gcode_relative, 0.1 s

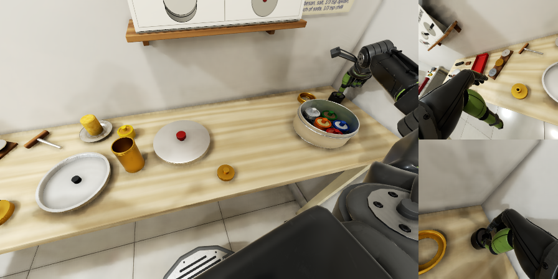R 403 -801 48, 3 -3 -100, 42 -91 4, 2, tips 15 35 124, 16 59 125, 6 45 63, -10 41 57, -21 40 52. L 384 423 196, 3 1 -100, -89 -46 -3, 96, tips 15 12 123, 21 -106 124, 4 -106 125, -13 -107 122, -28 -104 102. Base. Camera 90 -35 451, 59 -29 -75, -44 -90 0

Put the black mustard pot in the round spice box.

T1 G91 G1 X-0.2 Y0.5 Z9.3 A0.0 B0.0 C0.0 S0.0
T1 M100 (ring) 0.1 1.4 -1.3
T1 M100 (little) -0.5 1.1 -1.4
